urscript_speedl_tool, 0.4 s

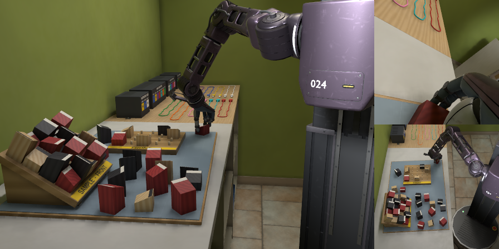R 50 359 1312, 0 100 0, 62 0 79, 38, tips 13 13 104, 20 63 105, 5 63 106, -8 34 56, -18 32 50. Base. Camera 393, -1 25 97, 100 2 0

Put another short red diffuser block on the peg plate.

speedl(in_tool([0.032, -0.037, -0.061, -0.01, 0.00, -0.44]), a=5)
rq_move(194)
set_thumb([0.007, 0.074, -0.023])
set_index([-0.004, -0.027, -0.007])
set_middle([-0.001, -0.028, -0.012])
set_ring([0.000, 0.000, -0.003])
set_little([0.001, 0.001, -0.005])
set_base([0.000, 0.000, 0.000])
